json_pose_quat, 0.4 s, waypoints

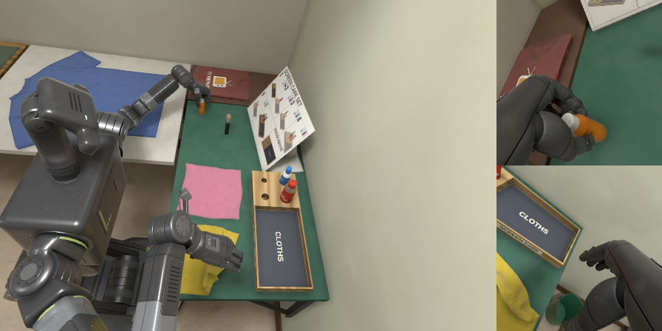R 382 -133 255, 0 0 -100, 100 0 0, 96, tips 15 -12 123, 21 106 124, 4 106 125, -13 107 122, -28 104 102. L 291 718 61, 0 0 -100, -80 -60 0, 24, tips 15 -26 125, 21 -64 126, 4 -66 125, -12 -57 122, -28 -59 109. Base. Camera 348 -402 1002, 14 61 -78, 99 -3 15
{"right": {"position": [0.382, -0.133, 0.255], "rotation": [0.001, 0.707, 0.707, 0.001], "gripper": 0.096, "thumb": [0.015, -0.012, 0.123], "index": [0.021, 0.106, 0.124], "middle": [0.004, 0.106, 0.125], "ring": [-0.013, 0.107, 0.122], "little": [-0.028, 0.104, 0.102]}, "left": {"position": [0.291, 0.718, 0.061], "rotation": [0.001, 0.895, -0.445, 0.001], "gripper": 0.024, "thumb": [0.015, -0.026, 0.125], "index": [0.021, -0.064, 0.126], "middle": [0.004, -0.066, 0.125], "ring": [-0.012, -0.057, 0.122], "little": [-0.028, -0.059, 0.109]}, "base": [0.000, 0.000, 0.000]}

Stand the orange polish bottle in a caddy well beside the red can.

{"right": {"position": [0.383, -0.133, 0.255], "rotation": [0.000, 0.707, 0.707, 0.000]}, "left": {"position": [0.290, 0.717, 0.065], "gripper": 0.007, "thumb": [0.016, -0.043, 0.120], "index": [0.021, -0.058, 0.123], "middle": [0.004, -0.060, 0.123], "ring": [-0.012, -0.060, 0.121], "little": [-0.027, -0.062, 0.109]}, "base": [0.001, 0.000, 0.000]}
